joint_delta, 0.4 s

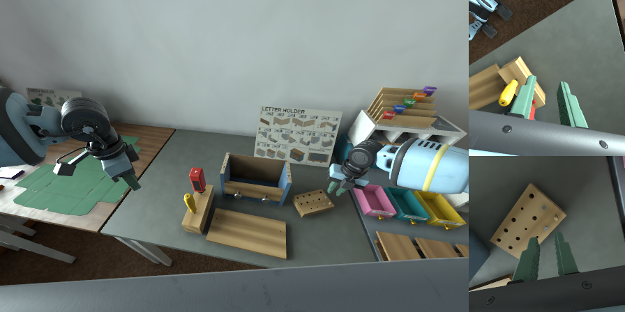R joints 98 65 -109 95 86 -67 57, 446 -421 887, 1 0 -100, -43 -90 0, 22. L joints 126 56 -116 116 -81 79 2, 412 277 1049, 0 0 -100, 82 58 0, 30. Torso joints 497. Base. Head -3 45. Camera 123 -4 1424, 71 -4 -70, -5 -100 0

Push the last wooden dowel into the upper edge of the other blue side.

R442490486447491568467500 L499500499499500499499500 B500500500
